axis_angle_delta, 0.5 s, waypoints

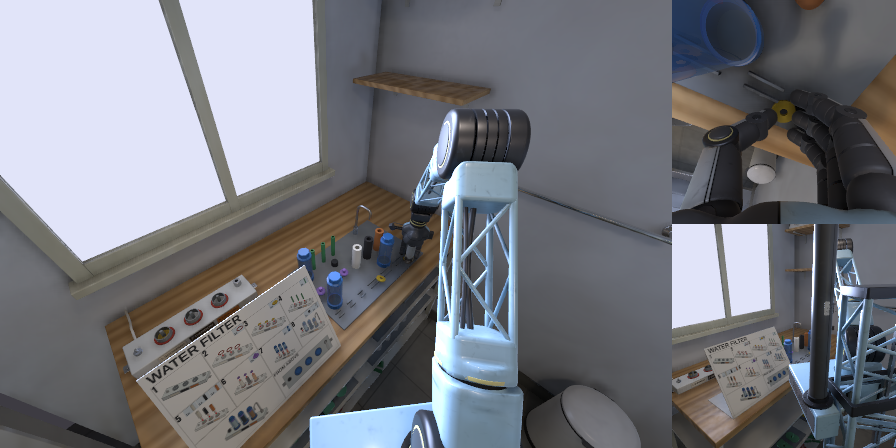R 722 -183 853, 2 0 -100, 90 -44 2, 19, tips 0 -21 176, 30 16 179, 0 21 179, -30 16 179. Base. Camera 25 195 1637, 76 -8 -64, -10 -99 0

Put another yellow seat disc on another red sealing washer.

position: 0.0 0.0 0.0; gripper: 0.0; thumb: 0.0 1.0 -0.4; index: 0.0 -0.6 -0.2; middle: 0.0 -1.0 -0.2; ring: 0.0 -0.6 -0.2
base: 0.0 0.0 0.0
